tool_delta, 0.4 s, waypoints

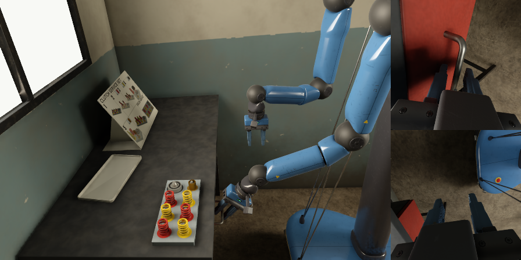R 198 697 1135, 0 100 0, 100 0 -8, 46. L 20 837 868, -63 77 5, 77 64 -6, 31. Base. Camera 1545, -5 48 88, 100 9 0

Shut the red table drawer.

R500500500 L500499453501500500500 B500500500
